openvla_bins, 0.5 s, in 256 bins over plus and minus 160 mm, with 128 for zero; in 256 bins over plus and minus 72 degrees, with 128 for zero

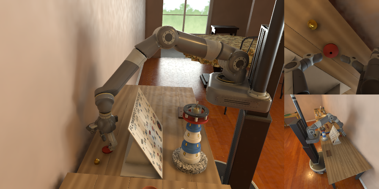R -183 259 1112, -3 89 46, -57 -39 72, 51, tips 0 -39 160, 30 124 158, 0 36 162, -30 125 157. Base. Camera 759, 1 -90 -43

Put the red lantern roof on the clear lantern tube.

128 133 130 128 128 128 86 128 128 128 128 128 128 128 128 128 128 128 128 128 128 128
